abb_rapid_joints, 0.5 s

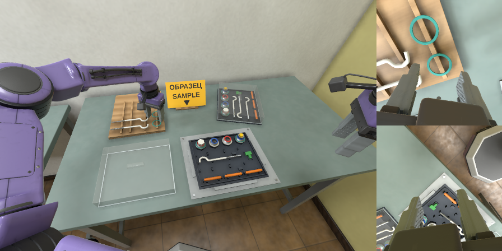R joints 151 60 49 108 80 119 -80, 441 -299 1110, 0 0 -100, -98 20 0, 50. L joints 120 32 39 76 -32 -79 38, 599 273 918, 0 0 -100, -16 -99 0, 54. Torso joints 718. Base. Camera 127 17 1432, 65 15 -74, 22 -98 0
T_ROB_R: MoveAbsJ [151.1,60.0,48.9,107.8,79.6,118.6,-79.9], vmax, fine, tool0;
T_ROB_R: g_MoveTo 49.8;
T_ROB_L: MoveAbsJ [119.9,32.0,38.9,75.8,-32.0,-79.1,38.1], vmax, fine, tool0;
T_ROB_L: g_MoveTo 54.2;
Set_torso [718.2];
Set_base [0.0,0.0,0.0];

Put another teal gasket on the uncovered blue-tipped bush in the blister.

T_ROB_R: MoveAbsJ [151.1,60.1,48.8,107.8,79.6,118.7,-79.9], vmax, fine, tool0;
T_ROB_L: MoveAbsJ [116.5,31.3,37.8,75.6,-34.4,-74.2,36.6], vmax, fine, tool0;
